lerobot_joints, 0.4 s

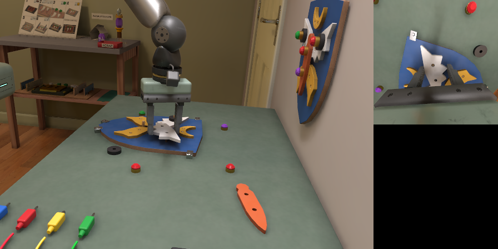R joints -16 51 -21 90 23 44 53, 615 16 41, -1 -1 -100, -93 -38 1, 54. Torso joints 477. Camera 727 -701 332, -7 93 -36, 99 10 6
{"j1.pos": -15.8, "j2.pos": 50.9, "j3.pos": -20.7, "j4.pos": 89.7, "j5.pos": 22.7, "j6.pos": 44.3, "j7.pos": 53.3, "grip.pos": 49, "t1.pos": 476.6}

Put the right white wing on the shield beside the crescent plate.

{"j1.pos": -15.5, "j2.pos": 52.2, "j3.pos": -20.2, "j4.pos": 89.6, "j5.pos": 23.1, "j6.pos": 43.0, "j7.pos": 53.1, "grip.pos": 44, "t1.pos": 476.6}
